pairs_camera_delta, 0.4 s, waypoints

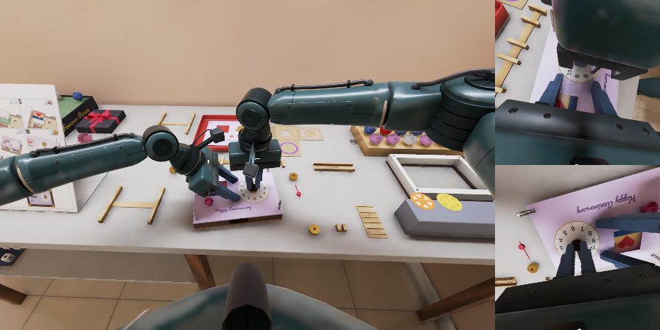R 14 47 535, -1 72 70, -99 8 -9, 11. L -35 58 536, 65 49 58, 12 69 -71, 50. Base. Head 0 44. Camera 458, 0 -72 -69

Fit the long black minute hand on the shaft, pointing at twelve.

R: position x=+1 y=-1 z=+1 rotation rx=-0.3 ry=+0.2 rz=-0.2 grip=+10 | L: position x=-1 y=+10 z=+9 rotation rx=-0.2 ry=-0.9 rz=+1.0 grip=-1 | base forward=+0 left=+0 turn_left=+0.0
